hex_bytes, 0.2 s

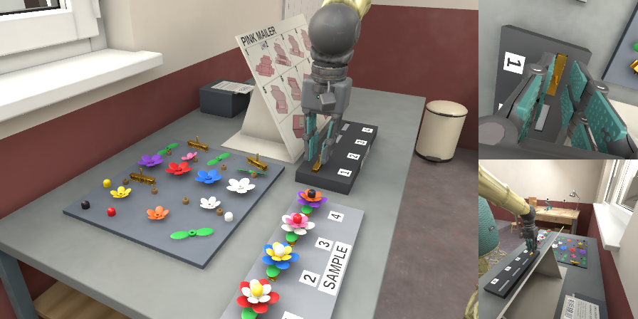R 163 336 664, 0 100 0, -89 0 47, 20. Base. Camera 404, 0 48 88, 100 -1 0

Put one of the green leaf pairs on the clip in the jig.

85F8906E37FF7FE7D2777800800800
